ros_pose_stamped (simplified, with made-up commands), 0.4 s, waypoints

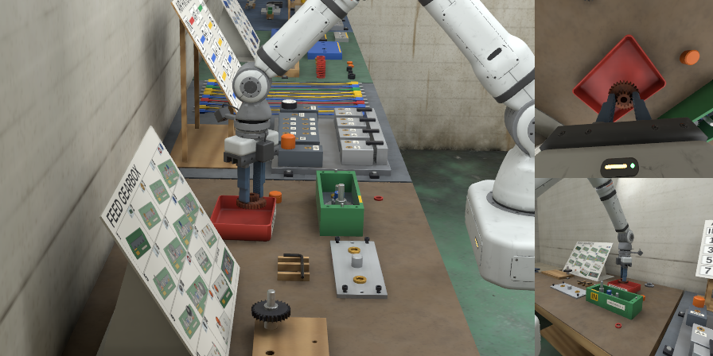R 602 13 70, 0 0 -100, -57 -82 0, 30. Base. Camera 408 1660 672, 9 -94 -33, -99 -10 1
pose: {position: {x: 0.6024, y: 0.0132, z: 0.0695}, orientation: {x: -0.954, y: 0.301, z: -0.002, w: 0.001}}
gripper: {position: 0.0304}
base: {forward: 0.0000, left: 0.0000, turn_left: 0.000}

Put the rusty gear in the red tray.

pose: {position: {x: 0.6034, y: 0.0164, z: 0.0559}, orientation: {x: -0.954, y: 0.301, z: -0.002, w: 0.001}}
gripper: {position: 0.0002}
base: {forward: -0.0002, left: 0.0000, turn_left: 0.000}
